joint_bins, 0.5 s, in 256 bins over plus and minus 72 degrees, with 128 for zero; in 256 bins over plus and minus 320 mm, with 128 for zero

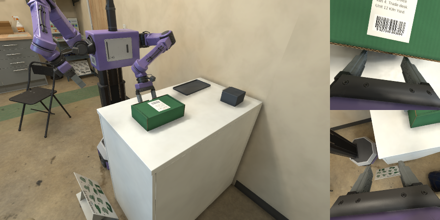R joints 170 26 -21 106 30 -79 84, 427 -358 1099, 0 49 -87, 100 0 0, 64. L joints 103 6 65 85 58 75 63, 562 -42 946, 42 0 -91, -1 -100 0, 84. Torso joints 783. Base. Camera 1309 -523 1442, -66 54 -52, 61 79 4

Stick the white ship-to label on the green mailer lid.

128 128 128 128 128 128 128 175 125 125 129 116 131 126 119 228 128 128 128 128
